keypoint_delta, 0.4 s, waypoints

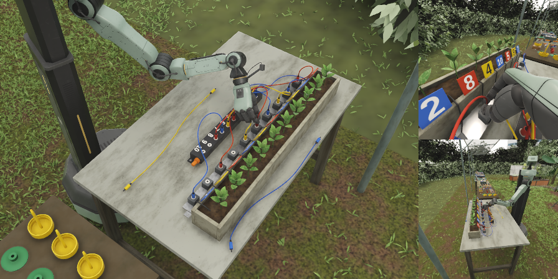R 206 1383 1246, 48 87 -14, -28 0 -96, 0, tips 20 45 148, 22 67 150, 8 52 89, -13 48 79. Base. Camera 2270, 0 77 63, 100 0 0

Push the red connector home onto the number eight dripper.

R499509500t500507499i501493497m500499493r500500494 B500500500
